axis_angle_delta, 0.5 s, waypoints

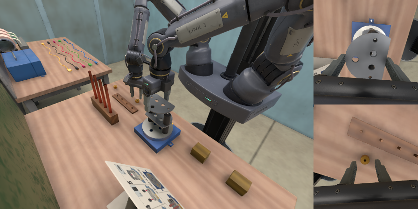R 420 -228 49, 0 0 -100, 65 -76 0, 41. L 450 32 196, 1 0 -100, -98 -21 -1, 91. Base. Camera 694 397 552, -43 -64 -64, -86 52 5

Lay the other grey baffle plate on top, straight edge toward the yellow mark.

right position: 0.0 0.0 0.0
left position: 0.0 -0.1 -0.9; gripper: 8.1
base: 0.0 0.0 0.0
